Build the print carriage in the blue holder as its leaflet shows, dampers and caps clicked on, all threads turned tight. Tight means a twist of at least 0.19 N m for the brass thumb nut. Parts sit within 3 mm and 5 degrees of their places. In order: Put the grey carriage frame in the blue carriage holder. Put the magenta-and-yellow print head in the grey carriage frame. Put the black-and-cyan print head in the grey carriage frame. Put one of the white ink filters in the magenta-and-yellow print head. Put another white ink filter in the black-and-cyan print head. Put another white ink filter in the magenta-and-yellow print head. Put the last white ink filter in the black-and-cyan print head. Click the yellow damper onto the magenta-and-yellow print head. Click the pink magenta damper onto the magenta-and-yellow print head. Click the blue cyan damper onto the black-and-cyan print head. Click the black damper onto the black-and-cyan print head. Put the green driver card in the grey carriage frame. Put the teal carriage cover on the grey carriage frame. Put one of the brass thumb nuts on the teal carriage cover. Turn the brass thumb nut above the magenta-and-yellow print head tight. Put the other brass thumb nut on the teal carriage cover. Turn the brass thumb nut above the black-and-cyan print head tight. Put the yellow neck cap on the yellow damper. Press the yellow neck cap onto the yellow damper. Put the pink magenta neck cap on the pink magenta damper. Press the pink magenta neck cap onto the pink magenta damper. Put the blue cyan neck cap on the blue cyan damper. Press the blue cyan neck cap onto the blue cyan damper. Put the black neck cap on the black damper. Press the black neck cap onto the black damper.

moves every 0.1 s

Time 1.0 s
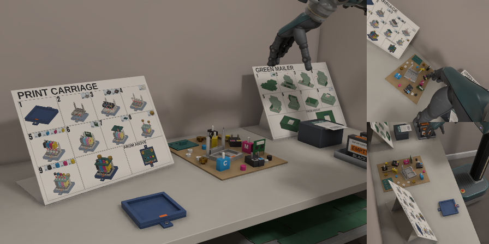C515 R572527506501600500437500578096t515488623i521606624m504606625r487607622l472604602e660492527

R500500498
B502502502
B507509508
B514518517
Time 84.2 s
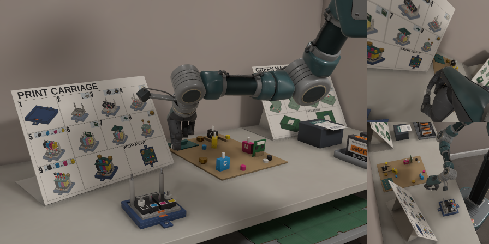C515 R496582489499600501486499599004t517532607i518560608m506544568r490541561l478540555e580535490

R490487444499492500500
R490490444500492500500e481507481
R490498444500492500500e481507479
R491507446500492500500e483508476
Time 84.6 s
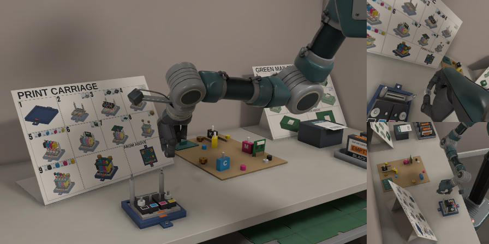C515 R491579466499600500475499597004t517532607i518560608m506544568r490541561l478540555e572539481

R493520455500493500500
R495529466500494500500
R497532480500495500500
R499529490
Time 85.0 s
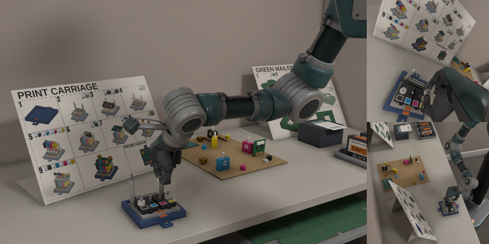C515 R488591453499600501467499594004t517532607i518560608m506544568r490541561l478540555e569542473

R500520497
R500512498
R500505499
hold
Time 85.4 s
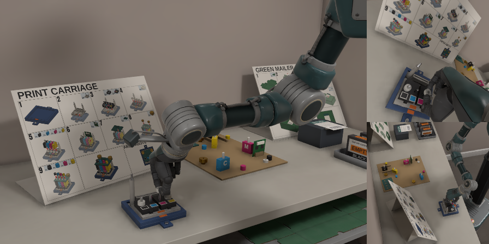C515 R488596453499600501467499594004t517532607i518560608m506544568r490541561l478540555e570543471

hold
R501500499
hold
hold
R501500499
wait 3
R500501499
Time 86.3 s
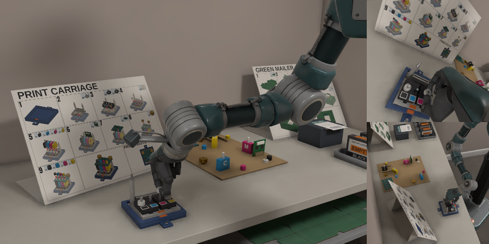C515 R488596453499600501467499594004t517532607i518560608m506544568r490541561l478540555e570543471

R499502499499500499500
R499502498
R500502498
R501504498
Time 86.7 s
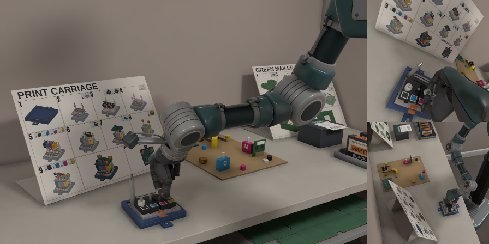C515 R488597453500600500467500594004t517532607i518560608m506544568r490541561l478540555e569543471

R501506499
R500508499e498499501
R500508499
R500506499
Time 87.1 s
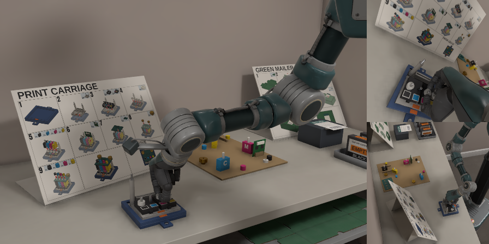C515 R488600453500600500467500594004t517532607i518560608m506544568r490541561l478540555e569543471

R501504498
hold
hold
R500500499
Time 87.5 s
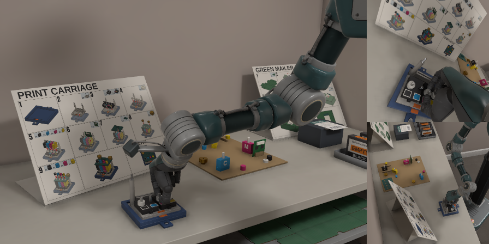C515 R488601453500600500467500594004t517532607i518560608m506544568r490541561l478540555e569543470

hold
Rt500501499i501497498
Rt500501500i500499500
Rt500499500i500501500
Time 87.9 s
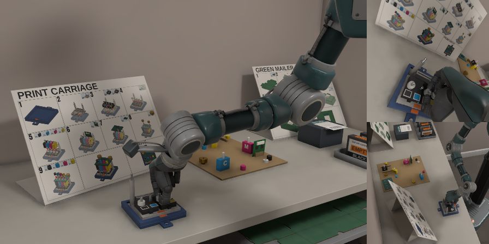C515 R488601453500600499467500594005t517532607i518560608m506544568r490541561l478540555e569543470

Rt500498500i500501500
Rt500498500i500502500
Rt500497500i500503500
Rt500495500i499506500m500500501r500500501l500500501
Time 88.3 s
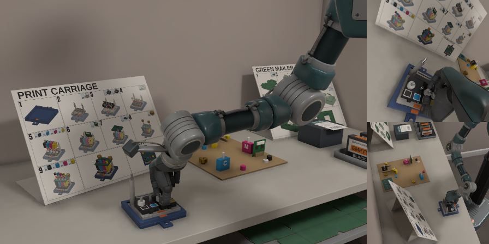C515 R488601453500600499467500594009t517529607i518563608m506544568r490541561l478540555e569543470

Ri499506500m500500503r500500502l500500502
Rm500500504r500499503l501499503
Rm500500504r500499503l501499503
R501498499r500500502
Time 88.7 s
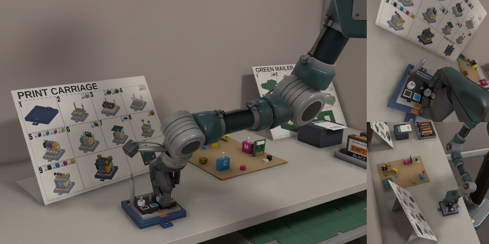C515 R488601453500600500467500594015t517526607i517568608m506544573r490540564l479539558e569543470

R501493499r500500502l500500502
R501486499m500500501
R501474500501499500500r500500501
R503463502501498500500
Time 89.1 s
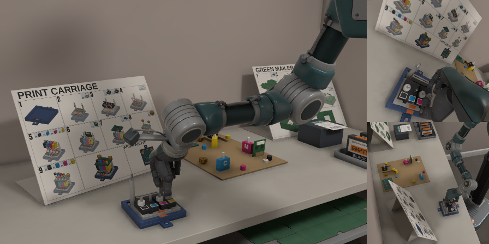C515 R488593453500600500466500594015t517525607i517568608m506544574r490540566l478539560e569543471

R510456509500496500500e506492522
R518455517500494500500e512489531
R526464527500493500500e524488537
R533476533500493500500e535486539
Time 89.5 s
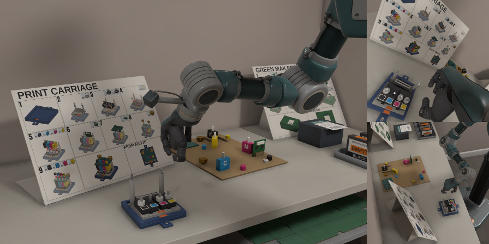C515 R497577462499600500458500591016t517525607i517568608m506544574r490540566l478539560e575539483

R538490537500493500500e545482539
R539500539500493500500e550478538
R539508539500493499500e551473535
R538512539501494500500e550468533
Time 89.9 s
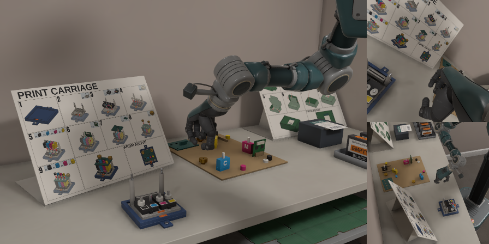C515 R514577479500600500449500586016t517525607i517568608m506544574r490540566l478539560e596530499

R538514539501493500500
R538515539500493500500
R538515538500493500500
R538515538500493500500
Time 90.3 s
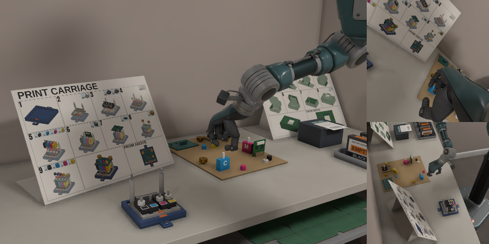C515 R530584495500600500440500580016t517525607i517568608m506544574r490540566l478539560e616513509

R538515539500493500500
R538515539500494500500
R538514539501494500500
R538515539501493500500
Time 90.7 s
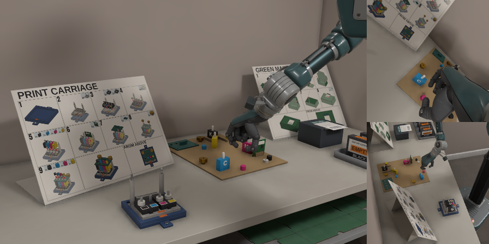C515 R547591512500600500433500574016t517525607i517568608m506544574r490540566l478539560e626495515

R538516538500493500500
R537517537500493500500
R534517535500494500500
R530518531500495500500
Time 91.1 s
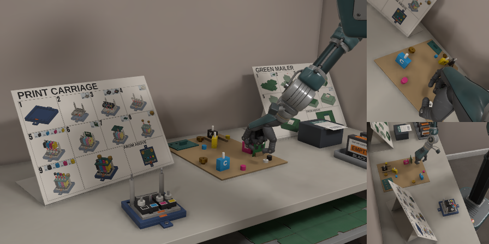C515 R563599528500600500426500567016t517525607i517568608m506544574r490540566l478539560e630484517

R524517524500497500500
R517516516
R509514508e499510498
R503510502
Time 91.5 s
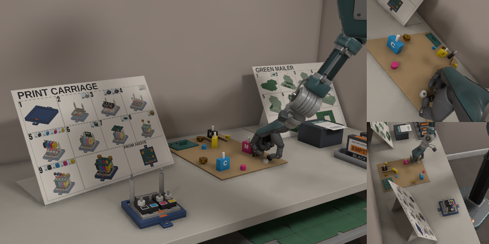C515 R569605534500600500425500566016t517525607i517568608m506544574r490540566l478539560e631486516

R499505499
R499501498500499500500
R500499499
hold
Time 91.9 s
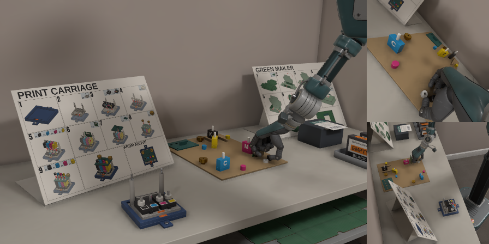C515 R569606534500600500424500565016t517525607i517568608m506544574r490540566l478539560e630487515

R500500498
R500503498
R501505497
R501506498
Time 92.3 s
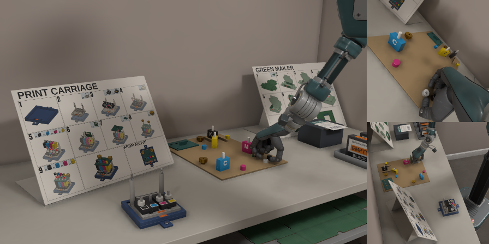C515 R569608534500600500424500565016t517525607i517568608m506544574r490540566l478539560e631488515

R500506499
R499504499
R499502499
hold
Ri500501500
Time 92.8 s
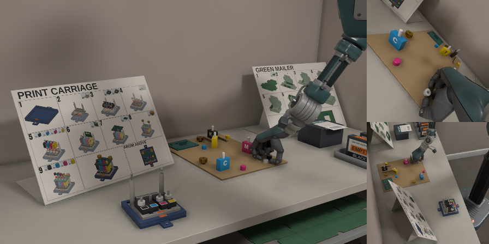C515 R569609534500600500424500565015t517526606i517568607m506544574r490540566l478539560e631490514

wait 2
R500501499t500505500i500496501
hold
R500501499501501500500i500495500
Ri500495500
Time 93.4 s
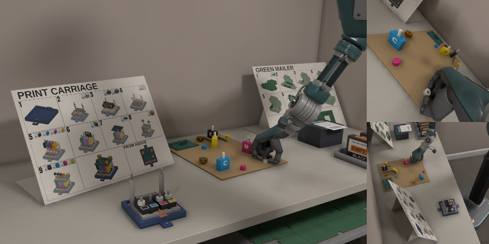C515 R569609534500600500425499566009t517530606i518564607m506544574r490540566l478539560e631490514

R501501498500500500500t500501500i500495500
Rt500502500i500495500
Rt501503500i501496500
Rt501500500i500500501
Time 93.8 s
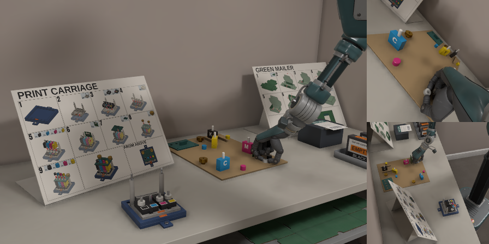C515 R569609534499600500425499566005t517532606i518560608m506544574r490540566l478539560e631490514

Rt500501499i500499499m500500499r500500499l501500499
R500501498m500500497r500500497l501500497
R500499498t500502499i500497499
R500494498m500500497r500500497
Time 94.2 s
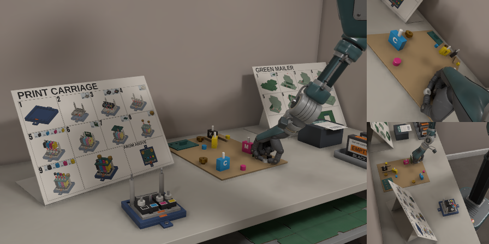C515 R569609533499600500425500566005t517532606i518560607m506544571r490540563l479539557e631490514

R497488495m500500497r500501498l500501498
R490484489
R480482479500502500500
R471482470500503500500
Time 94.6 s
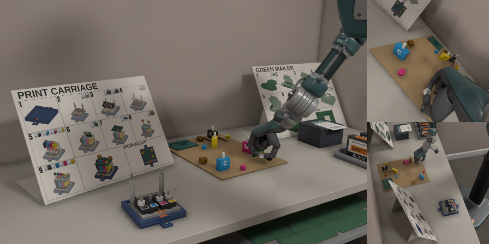C515 R563602528499600500426499567004t518532606i518559608m506544569r490541562l479540556e630487516

R466484464500504500500
R463485461500504500500
R462486460500504500500
R461487460500505500500
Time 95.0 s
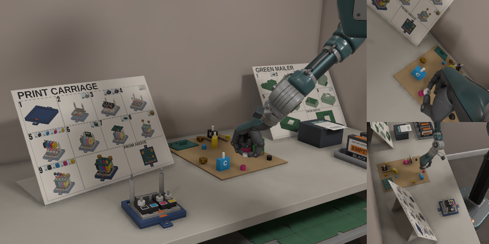C515 R547596512500600500430500571004t518532606i518559608m506544569r490541562l479540556e627494515

R461488460500505500500e483534492
R462489460500505500500e479536490
R462489460500504500500e476538487
R462489459500504500500e473539484
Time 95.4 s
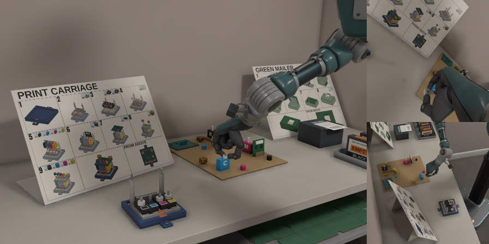C515 R530591496500600500435500576004t518532606i518559608m506544569r490541562l479540556e619510510

R462488459500505500500e469539481
R461488459500505500500e465538478
R462489460500505500500e461535476
R462489460500505500500e459532474
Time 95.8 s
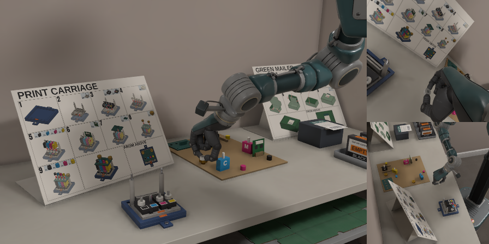C515 R513586480500600500441500581004t518532606i518559608m506544569r490541562l479540556e603526501

R462490460500505501500e456528471
R462491460500504501500e455524469
R462495459500504500500e454520466
R461499459501505500500e453516463
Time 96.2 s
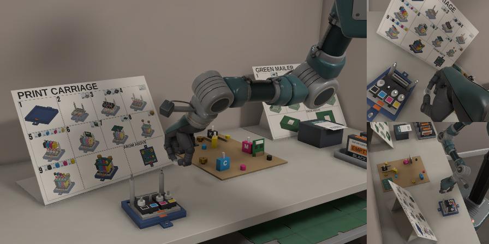C515 R496583463499600500446500584004t518532606i518559608m506544569r490541562l479540556e584537489

R464506462501505500500
R469515467500504500500
R478521476
R488524486500501501500
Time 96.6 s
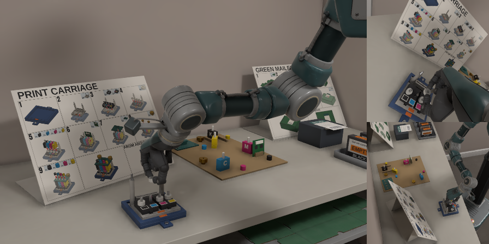C515 R484590451500600500450500587004t518532606i518559608m506544569r490541562l479540556e569541474

R495522494
R499516497
R500509499
hold
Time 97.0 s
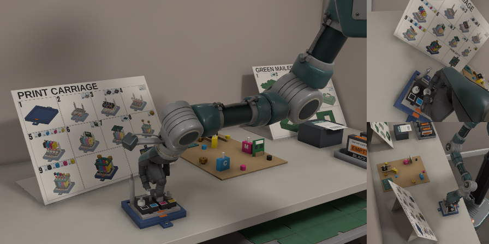C515 R483596451499600500451499587004t518532606i518559608m506544569r490541562l479540556e568542471

hold
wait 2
R501500499
R502500498500501499500
R502501498
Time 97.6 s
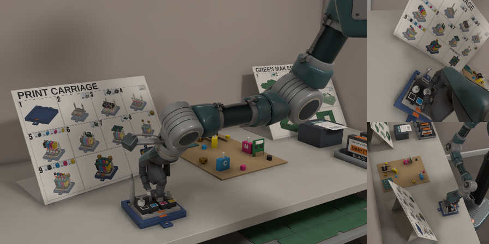C515 R483596451500600500451500587004t518532606i518559608m506544569r490541562l479540556e568543471

R501503498
R500505499
R500506499e499499502
R500507499
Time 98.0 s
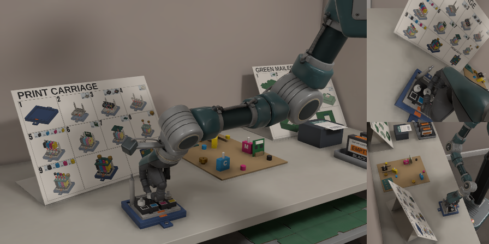C515 R483599451500600500452500587004t518532606i518559608m506544569r490541562l479540556e568543471

R501507499
R501506498
R500504499
R500502499
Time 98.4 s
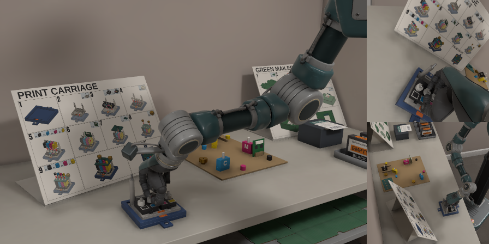C515 R483601451500600500451500587004t518532606i518559608m506544569r490541562l479540556e568543470

hold
hold
Ri500498499
Rt500499500i500499500
Ri500501500
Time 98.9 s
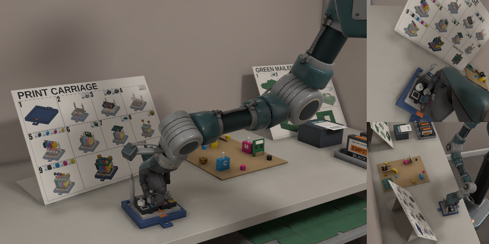C515 R483601451500600500451500587005t518532606i518560608m506544569r490541562l479540556e568543470

Rt500498500i500502500
Rt500498500i500503500
Rt500497500i500503500
Rt500498500i499503500m500500501r500500501l500500501
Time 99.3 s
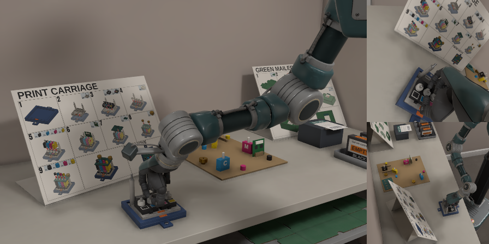C515 R483601451500600500452500587010t518529606i518563608m506544569r490541562l479540556e568543470

Rm500500503r500500502l500500502
R501498499m500500504
R501495499i500501500m500500504r500500502l500500502
R500492499r500500502
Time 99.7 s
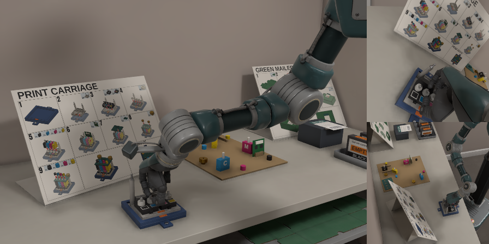C515 R483600451500600500452500587011t518528606i517565608m506544573r490541564l478540558e568543471

R500488498r500500502
R500488498m500500501
R501490499l501499501
R500493499
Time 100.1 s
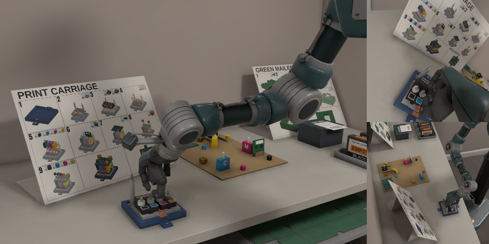C515 R483596451500600500451500587011t518528606i518565608m506544574r490541566l479539559e568542471

hold
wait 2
Rt500500502i500501502
Rt500494509i498509510
Rt501479517i497524517
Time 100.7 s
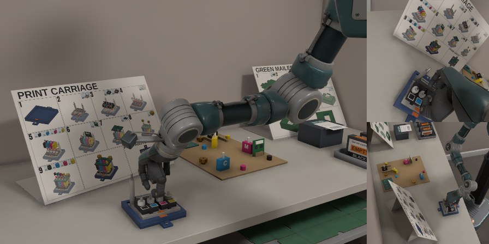C515 R483595451500600500452500587014t518527609i517568612m506544574r490541566l479539559e568542471

Rt500467515i498532513
Rt498467507i500526505
Rt498480501i501516499
Rt498490499
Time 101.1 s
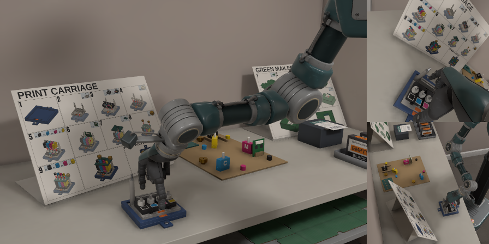C515 R483595451500600500452500587067t517491624i515603625m506544574r490541566l479539559e568542471

hold
hold
R501494500t499510501i499495501
R502488503t499516501i499489501
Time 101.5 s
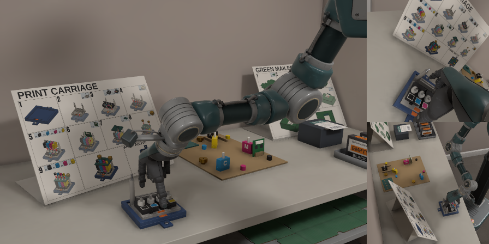C515 R483594451500600500452500587065t515493624i515602625m506544574r490541566l479539559e568542471

R506483514500501500500t500515501i500488501
R511482526500503500500t500512500i500487500e510494522
R516484538500506500500t500513500i500487500e516492527
R518488546500508500500t500514500i500487500e520492527
